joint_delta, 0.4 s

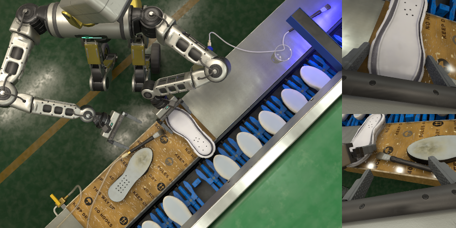R joints 98 16 -116 102 17 -16 -96, 462 139 65, 36 81 -46, 91 -41 0, 110. L joints 99 57 -128 136 -151 103 134, 397 337 20, 55 60 -58, 74 -67 0, 110. Torso joints 252. Camera 488 305 1274, -10 -1 -100, -3 100 0

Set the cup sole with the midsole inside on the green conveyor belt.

L505515497482491474479500
